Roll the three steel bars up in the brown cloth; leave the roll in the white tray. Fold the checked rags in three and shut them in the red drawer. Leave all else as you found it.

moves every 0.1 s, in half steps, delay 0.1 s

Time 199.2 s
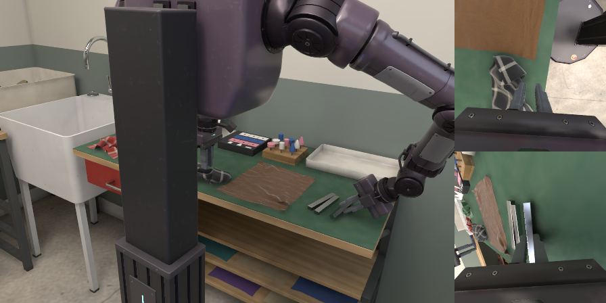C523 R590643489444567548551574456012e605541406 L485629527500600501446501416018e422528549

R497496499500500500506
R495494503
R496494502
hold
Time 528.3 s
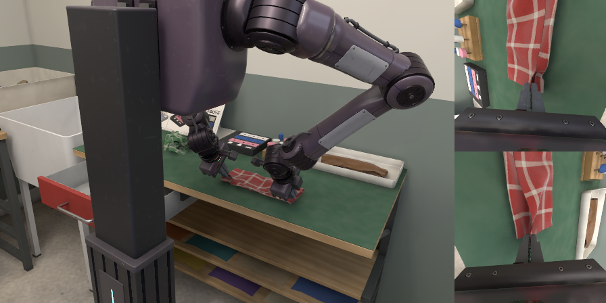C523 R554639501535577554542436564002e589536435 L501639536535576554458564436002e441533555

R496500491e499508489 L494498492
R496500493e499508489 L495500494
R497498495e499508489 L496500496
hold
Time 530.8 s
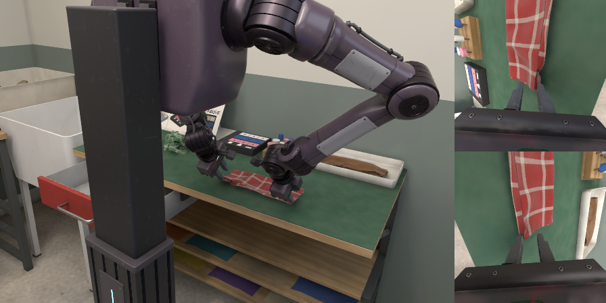C523 R553638498535577554542436564025e589539428 L500638534535577554458564436025e440533555

R486490485495500503500 L488492484495500503500
R485490483493500504504 L488488484491500504504
R483488488488500508500 L492486484488500508500
R485486496484500512503 L495486489485500510504
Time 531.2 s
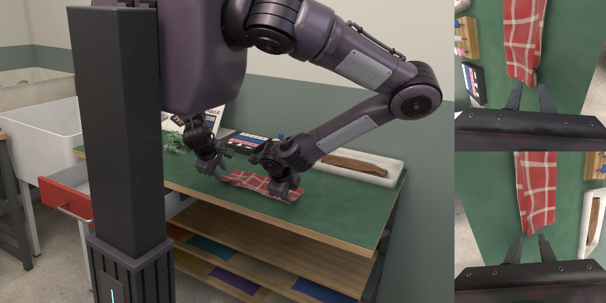C523 R551636496534579551543439566029e590539426 L498636531533580551456561434029e436534555

R492484502481500512500 L498488496481500512500
R494486505479500512500 L504488503479500512500
R497490508478500513500 L504488507478500515500
R502492513477498516500e474542515 L505490511477500516500
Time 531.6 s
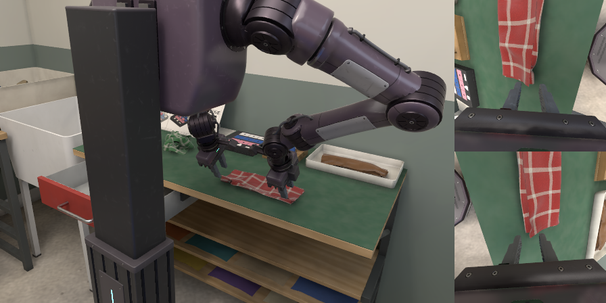C523 R548633496526588540549453573032e588543416 L498633529526588539452547426033e422541552

R503494516475500517503e476540537 L508494512477500516503
R503498516472500516500 L511498513476500519500
R503502519472500516500 L512502512475500517500
R503502519476500514500 L511502513477500516500
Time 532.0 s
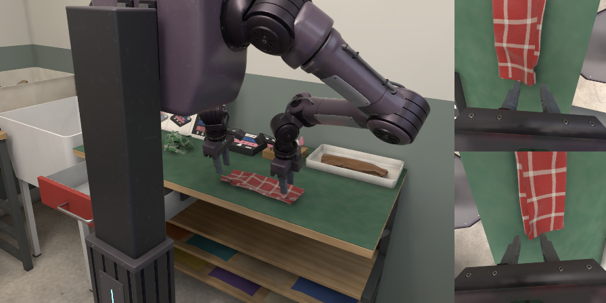C523 R549632500514596522553474580035e583551423 L499632532514597522447526419036e425544551

R500500513481498512500e496494555 L507500510482500513500
R499498507487498509500e502486544 L505500506488500508500
R500498504491500504500 L504498503493500504500
R500500500496500502500 L501498497496500502500
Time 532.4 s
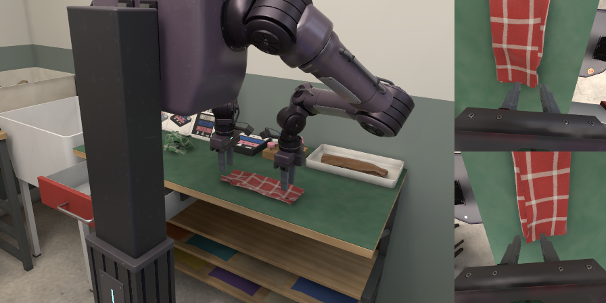C523 R549633503505600507555491583035e581551434 L502633535505600507445509417036e430544551

hold
hold
R499498498
hold
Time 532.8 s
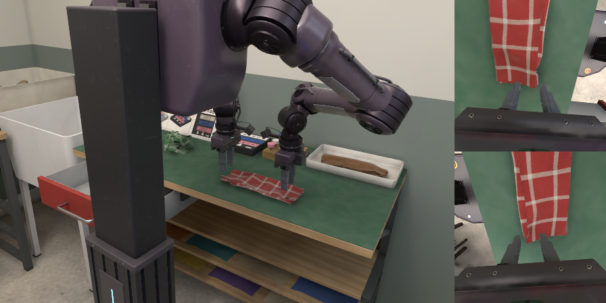C523 R549633503504600506555493583035e581551435 L502633535504600506445507417036e431544551

hold
R498508496498500501500e500496509 L498508496498500501500
R497520495496500502500e500494513 L499520494496500502500
R496526497496500502500e500494513 L499528494497500504500
R496530497e498498510 L499530498
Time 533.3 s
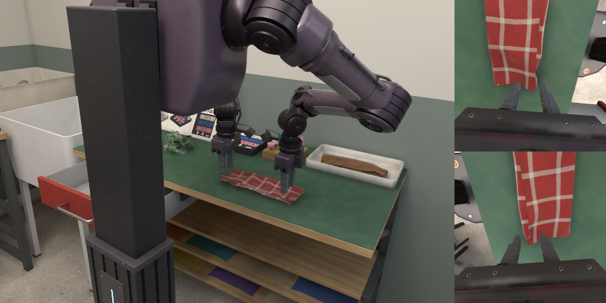C523 R549636503503600504555495584035e581550436 L502636534503600504445505416036e431545551

R499528498 L499528498
R499526498 L497526499
R497522499 L497522499
R499520498 L497520499
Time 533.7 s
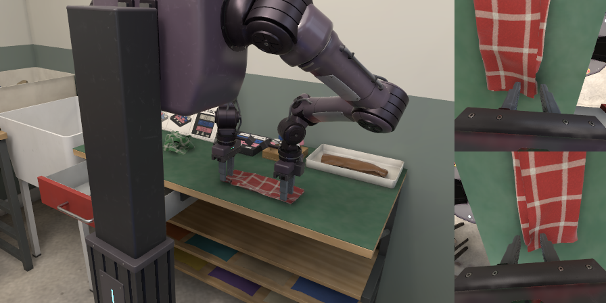C523 R549642503503600503555496584035e581550437 L502642534502600504445504416036e433547549

R499516498 L499516498
R499512498 L499512498
R499506498 L499506498
hold
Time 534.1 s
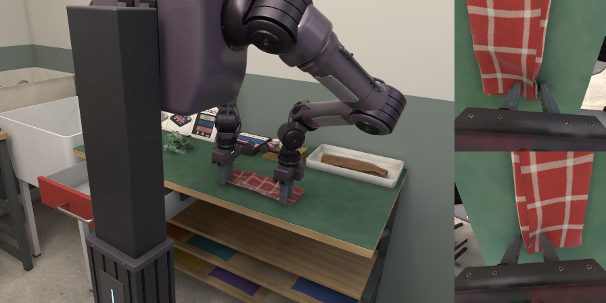C523 R549646503503600503555496584035e580552438 L502645534502600504445505416036e433548548

hold
R499500498500500500497 L499502498500500500497
hold
R499500498500500500492 L499502498497500499492
hold
R500500500500500500488 L500502500500500500488
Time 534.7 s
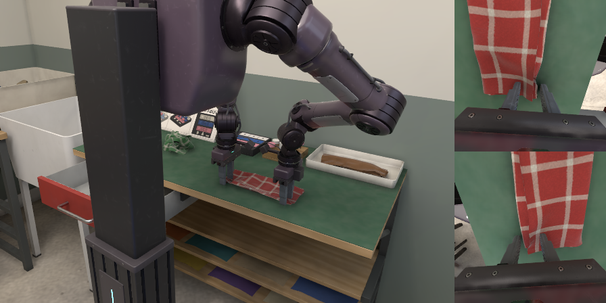C523 R549646503503600504555495584032e580552437 L502645534503600504445505416032e433548548

R500500500
R500502500501500502494 L499502498498500501494
R501502502
R501502502498500501494 L500502500500502500495
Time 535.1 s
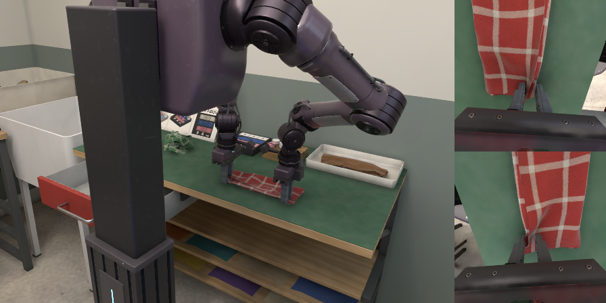C523 R549645503502600504555495584019e580552437 L502645535503600504445505416018e433548548

R502502504
R504502503500500500494 L501502502500500500494
R504502503 L502502504
R505504502499500498497 L503504505500500500494
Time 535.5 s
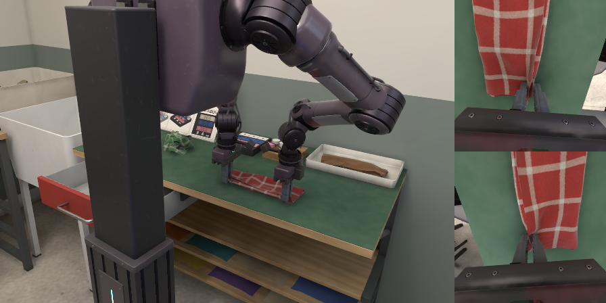C523 R550645504502600504555496584009e579551438 L502645535503600504445505417013e433548548

L503502505500500500500
R503504501 L501502506500500500494
R504504503 L503504505
R504502503 L503504505
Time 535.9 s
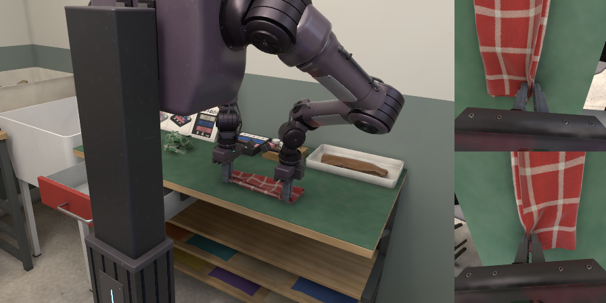C523 R550645505502600504555496584004e579551439 L503645535502600503445504417011e434548548

R504502503 L504504507
hold
R504504503 L502504508
hold
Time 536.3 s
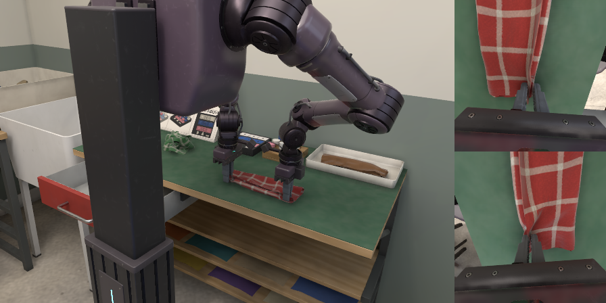C523 R550645505502600503555496584004e579551439 L503645536502600503445504417011e434548548

R503502501
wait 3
L500502504
R503498501 L500498504
R503494501 L500494504
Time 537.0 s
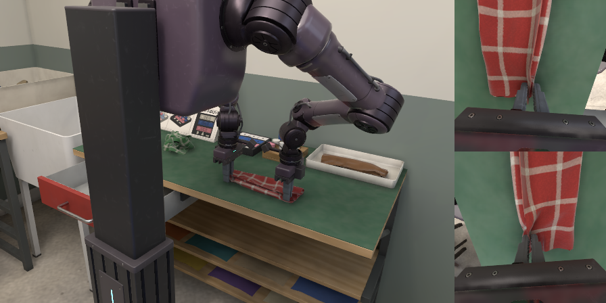C523 R550645505502600503554496584004e579551439 L503645536502600503445504417011e434548549

R503490501 L501490502
R501482502 L500482500
R501478502 L501476502
R501474502500500500495 L502474504
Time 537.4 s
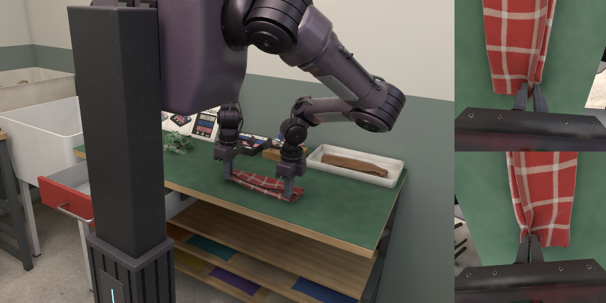C523 R551642506503600503555496584002e580551439 L504643537502600504445504417010e434547549

R503472505 L504474503
R503474505 L503476505498500501500
R502478504 L503478505
R502484504 L502482504
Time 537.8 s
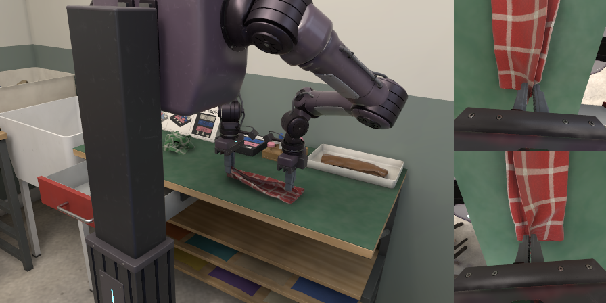C523 R552637507502600503555496584002e581549440 L505637539502600503445504417010e434545550

R501490502 L500488500
R500494500 L499494498
hold
hold
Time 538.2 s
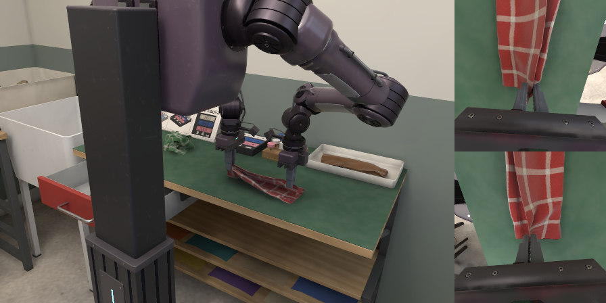C523 R552635508502600503555496584002e581548440 L505635539502600503445504417010e434544551

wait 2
R498502496
R496504496 L498502496
R494508492504500498500 L498504496
R493512490505500497500 L496504497
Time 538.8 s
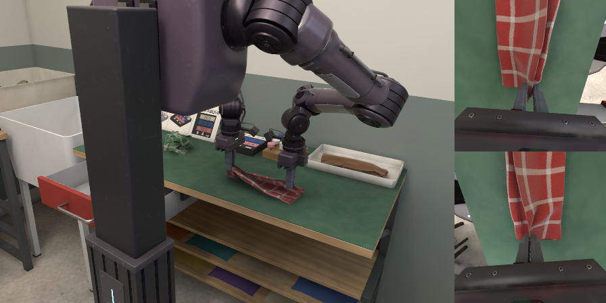C523 R552636507503600504555496584002e581548440 L505636539502600503445504417010e434544551

R495516489507500496500 L496506496502500499500
R495516489507500496500 L496506496
R492512488506500495500 L497506495
R493508490504500496510 L497508495
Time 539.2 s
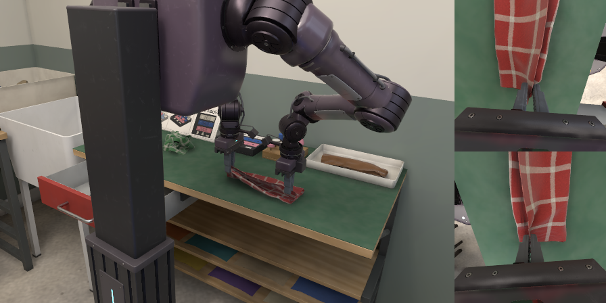C523 R551640505505600508555490583002e581550436 L504637538502600504445504417010e434545550

R494504492504500498507
R495500494502500499517 L496504497
R496498496
R498496496498500501525
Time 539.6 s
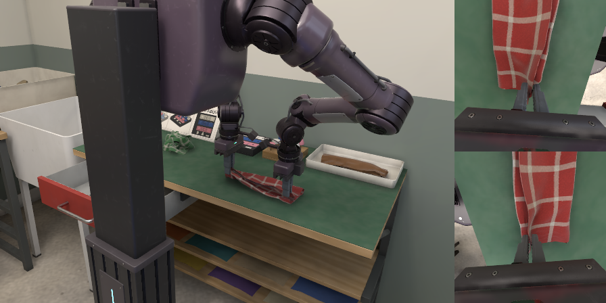C523 R550640504507599510554488583012e581550434 L504639538502600504445504417010e434546550

R498492496 L499500498
R499490498496500502529
R499488498495500503500
R499486498496500504507
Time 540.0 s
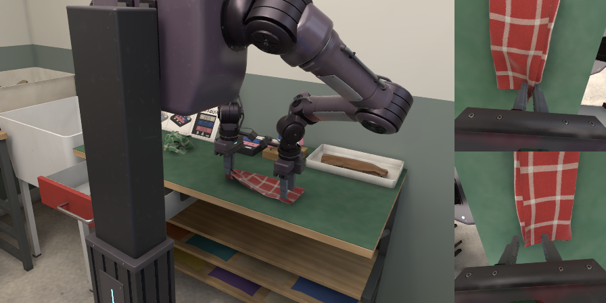C523 R550639503506600508555490583041e581550435 L504639538502600504445504417010e434546550

R500486496
R500486496496500502500
R499490498496500502500
R500494500
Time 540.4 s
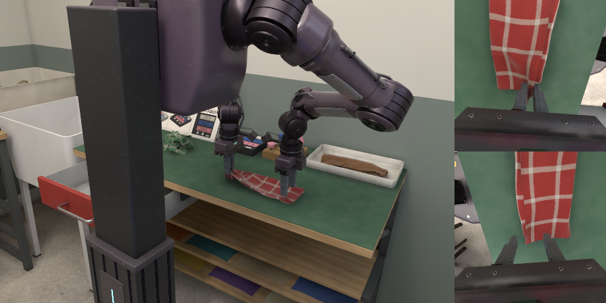C523 R550636503503600505555494584048e582549436 L504639537502600504445504417010e434546550

R500496500
R499496498500500500503
hold
hold
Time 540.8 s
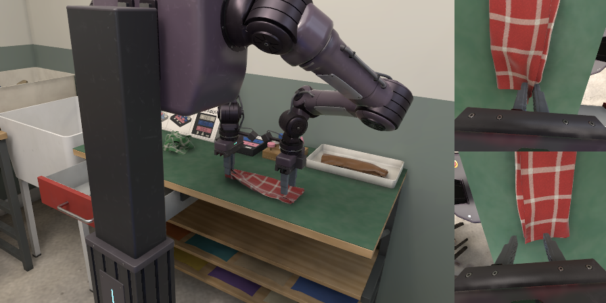C523 R550636503503600505555494584048e582549436 L504639538502600504445504417010e434546550

hold
hold
hold
R503512501498500501500
R505524502496500502500
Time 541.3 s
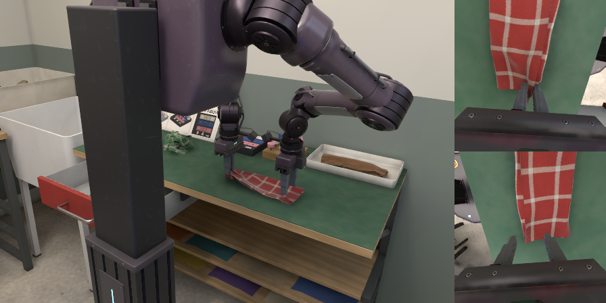C523 R550636503503600505555495584051e582549436 L504639537502600504445504417010e434546550

R503526501
R500524500
R499524498
R496522497
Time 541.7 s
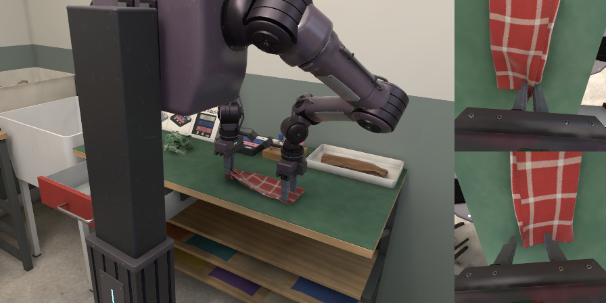C523 R551642504502600503555496584051e580550437 L504639538502600504445504417010e434546550

R496516497
R499512498
hold
R499502498
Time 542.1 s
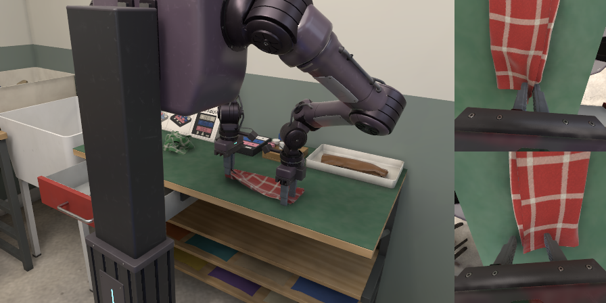C523 R551646504502600503555496584050e579552438 L504639537502600504445504417010e434546550

hold
R499500498
hold
R499500498500500500495
R500500500
R500500500498500501490
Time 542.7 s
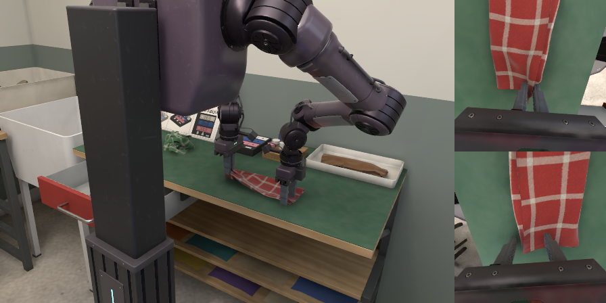C523 R551646504502600503555496584050e579552437 L504639537502600504445504417010e434546550

R501500502
R500500500500500500495
R501500502
R500502500500500500495
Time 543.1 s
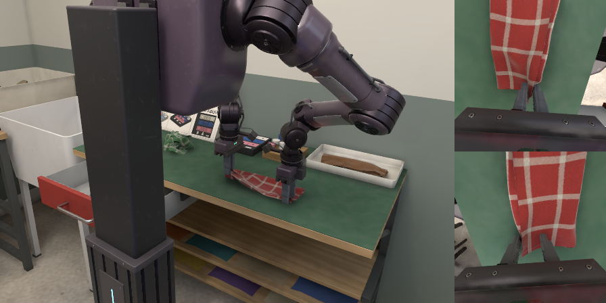C523 R551646504503600503555496584036e579552438 L504639538502600504445504417010e434546550

R501500502
R500500500499500503496
R501502502
R501502502500500500495
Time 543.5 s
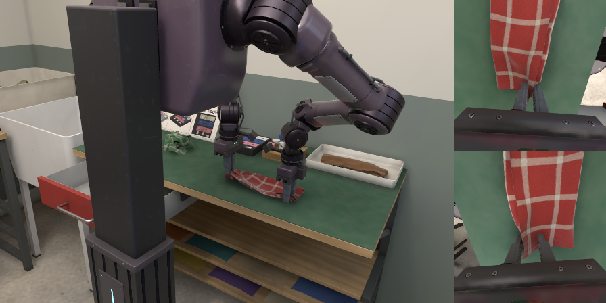C523 R552645505502600503555497584027e579552438 L504639537502600504445504417010e434546550

R503502501
R500502500500500500495
R501502502
R500502500498500501496
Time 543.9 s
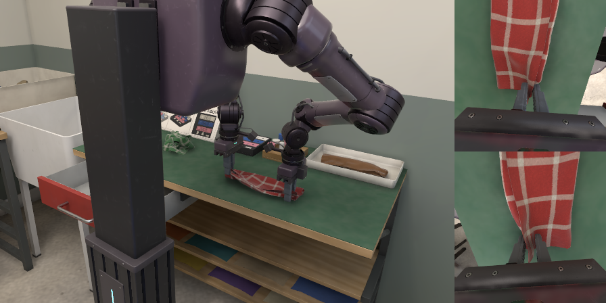C523 R552645506502600503555496584017e579552439 L504639538502600504445504417010e434546550

R501502502
R500502500500500500496
R501502502
R501502502500500500495
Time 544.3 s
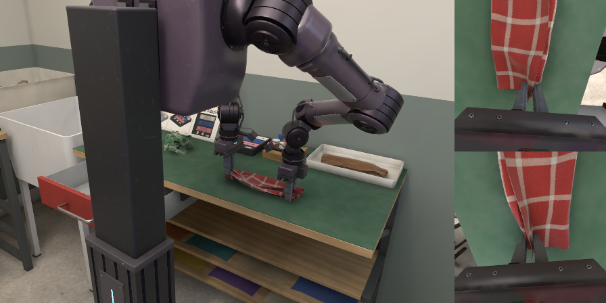C523 R553645506502600503555496583012e579552439 L504639537502600504445504417010e434546550

R504502503
R503502501500500500495
R504502503500500500495
hold
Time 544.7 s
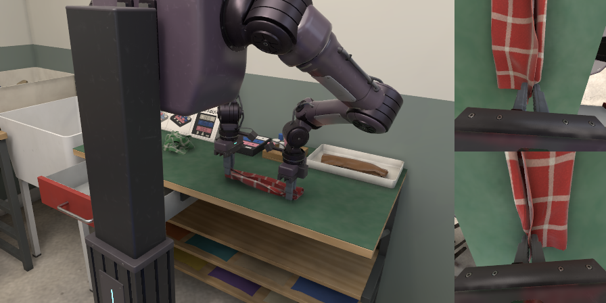C523 R553645507502600503555497584005e579551440 L504639537502600504445504417010e434546550

R502502504
hold
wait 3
R501500502 L499498498
R501496502
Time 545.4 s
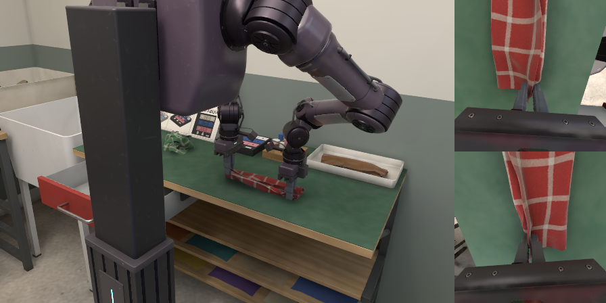C523 R553645507502600502555497584005e579552440 L504639537502600504445504417010e434546550

R501492502502500499490 L500496500
R500486500 L498492501
R500478500 L498488501
R500474500 L500484500498500501500
